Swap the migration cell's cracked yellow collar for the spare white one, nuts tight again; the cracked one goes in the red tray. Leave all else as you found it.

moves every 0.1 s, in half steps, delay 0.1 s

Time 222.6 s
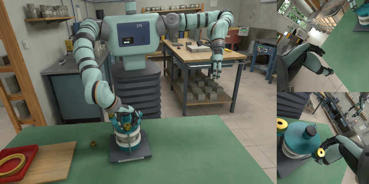C525 R482601386500600500588500548031t513518605i520561605m506561605e440526434 L582569432500600500519500598056t513495605i521427606m506427605e624514517

R498500504
hold
R496496504
hold
hold
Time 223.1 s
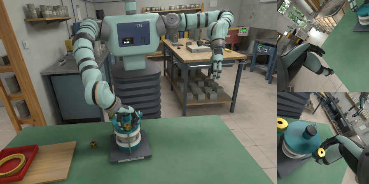C525 R483601386500600500588500548031t513518605i520561605m506561605e440526434 L582569432500600500519500598056t513495605i521427606m506427605e624514517

Rt500505500i500496500m500496500
R498498504500502500500
R498498504500506500500t500502500i500496500m500496500
R498496504500510500500t500504499i499500500m500499500
R496496502500538500500t502517496i499495499m500494498
R496498502500580500500t503529489i499489496m499489495
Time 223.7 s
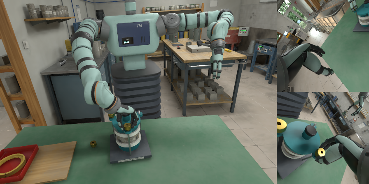C525 R483602386499600500592501540026t512520605i520558605m506557605e435521433 L582569431500600500519500598056t513495605i521427606m506427605e624514517

R498496504500604498500t505532486i499485495m499486493
R499496506498610498500t505530488i498486496m499487495
R503494506500612498500t506530488i497486496m500487495
R505494505500612498500t506527489m500488496
R505496505498610500500t506524491i498489497m500490496
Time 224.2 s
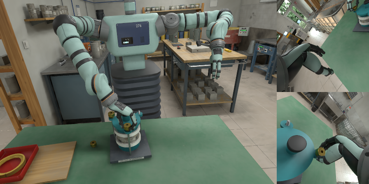C525 R482602386500600501583500445021t510523604i520557605m505556604e430502434 L582569431501600500519500598056t513495605i521427606m506427605e624514517

R504494502498610500500t506520494i499491498m500492498e592462509
R504494500498612500500t507516496i499493499m500494498e569488508
R502494500498612500500t506514497i499495499m500496499e540520499
R502496502498612502500t506512497i500497499m500498499e517546494
R502496502500612502500t506510498i500498499m500499499e517560494
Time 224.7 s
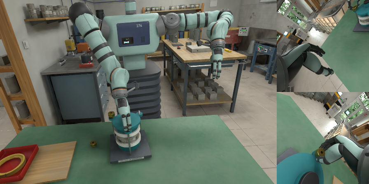C525 R482602387501600499491499400023t511520605i519556605m505556605e443502434 L582569432500600500519500598056t513495605i521427606m506427605e624514517

R500496500502612500500t505508498i500499499
R502496500500612500500t505509498i499497499m500497499
R502496500498612502500t504515497i499495499m500496499
R502496500498610502500t505521494i499492498m500493498
R502496500498580500500t505526491i499489497m500490496
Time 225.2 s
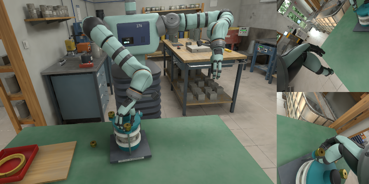C525 R482602387500600501408500460023t512521605i520557605m505557605e459518437 L583569432500600500519500598056t513495605i521427606m506427605e624514517

R500496500500536498500t505524492
Rt505520493m500490496
Rt505518494i498490497m500491496
R498494498498500500500t505516495i498491497m500493497
Rt502508498i499496499m500497499
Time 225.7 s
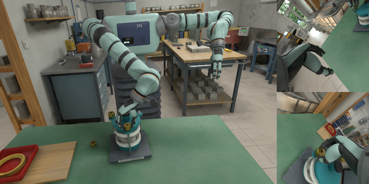C525 R482602387500600501401500485022t512522604i520558605m505556605e461522439 L582569432500600500519500598056t513495605i521427606m506427605e624514517

Rt499500500i501500500m500500501
Rt499500500i501501500m500501500
Rt500499500i500502500m500501500
Rt501499500i500502500m500502499
Rt501497500i500503500m500503500
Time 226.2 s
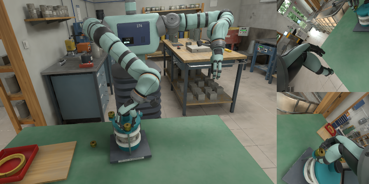C525 R482601387500600501401500485027t511520605i520560605m505559605e461522439 L582569432500600500519500598056t513495605i521427606m506427605e624514517

R498498502t501490499i500509500m500510499
Rt501489500i500509500m500509500
Rt501492500i500506500
Rt500497500
hold
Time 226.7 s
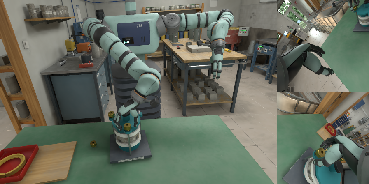C525 R483602387500600500401500485047t512510604i520569605m505569605e461522439 L582569432500600500519500598056t513495605i521427606m506427605e624514517

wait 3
R496484502500498500500
R496466502500494500500
R487462508500474500500
R470466516500446500500
R452474524500424500500
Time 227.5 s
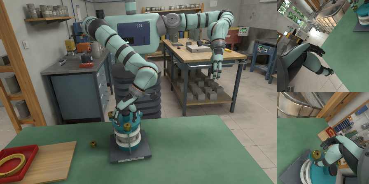C525 R481596387500600500405500470047t512510604i520569605m505569605e458514437 L583569431500600500519500598056t513495605i521427606m506427605e624514517

R441484529502410500500
R436494534502402502500
R436498538502400500500e360480504
R438498538502400500500e343498517
R438500536502400500500e351504532
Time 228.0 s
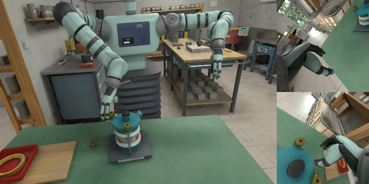C525 R465593395500600500465500406047t512510604i520569605m505569605e427497435 L582569432500600500519500598056t513495605i521427606m506427605e624514517

R438500536502400500500e364496546
R436500536502400500500e384496554
R434504534502400500500e402498556
R435510532500400498500e437492544
R443524525500400498500
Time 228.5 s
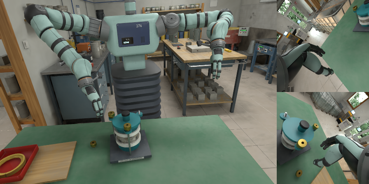C525 R446594406500600499565500424047t512510604i520569605m505569605e389496449 L582569432500600500519500598056t513495605i521427606m506427605e624514517

R450540520502400500500
R463554512502398500500
R477562507502398500500e528568464
R484568504502400502500e532588464
R488568503500402502500e548590464
